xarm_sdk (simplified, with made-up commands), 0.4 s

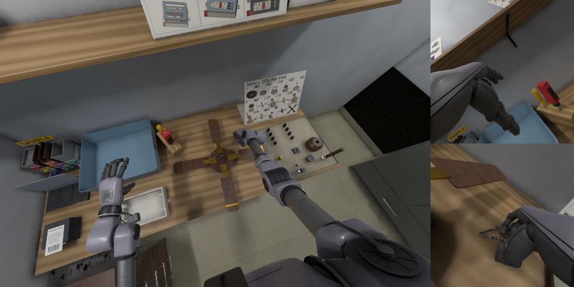R 581 -301 -2, -2 14 -99, 99 14 0, 7, tips 16 31 109, 22 62 110, 5 44 74, -11 40 66, -27 38 60. L 448 280 328, 70 -12 -71, -70 12 -71, 96, tips 15 12 123, 26 -105 124, 5 -106 125, -16 -106 122, -40 -102 103. Base. Head -18 66. Camera 217 -18 915, 39 -13 -91, -31 -95 0
right.set_servo_cartesian([580.5, -301.4, -2.4, 179.9, -8.1, 98.2])
right.set_gripper_position(58)
right.move_thumb(15.8, 31.1, 108.6)
right.move_index(22.2, 61.6, 109.8)
right.move_middle(5.0, 43.6, 74.5)
right.move_ring(-11.3, 40.3, 66.0)
right.move_little(-27.0, 37.6, 59.7)
left.set_servo_cartesian([448.1, 280.1, 327.9, -135.0, -0.1, -100.0])
left.set_gripper_position(850)
left.move_thumb(15.0, 12.0, 123.1)
left.move_index(25.9, -105.5, 124.4)
left.move_middle(5.0, -106.2, 125.3)
left.move_ring(-16.1, -106.3, 121.7)
left.move_little(-39.7, -102.0, 103.2)
base.move(0.0, 0.0, 0.0)
head.move(-18.0, 66.0)

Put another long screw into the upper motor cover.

right.set_servo_cartesian([580.7, -301.3, -3.4, 179.9, -8.1, 98.3])
right.set_gripper_position(15)
right.move_thumb(15.9, 35.2, 108.3)
right.move_index(22.2, 57.1, 109.8)
right.move_middle(5.0, 42.9, 74.5)
right.move_ring(-11.3, 39.5, 66.1)
right.move_little(-27.0, 38.4, 59.7)
left.move_thumb(15.0, 11.9, 123.1)
left.move_index(25.9, -105.4, 124.4)
base.move(0.1, 0.1, 0.0)
head.move(-17.9, 66.0)
